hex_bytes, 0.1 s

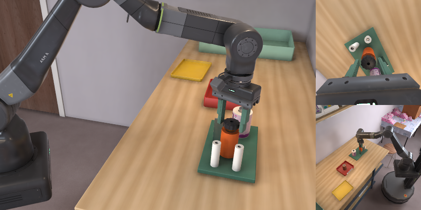R 198 469 733, -1 100 0, -76 -1 65, 55. Base. Camera 1372, 0 49 87, 100 0 0

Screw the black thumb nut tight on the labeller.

7FD7FE7FD80A7FB522811800800800
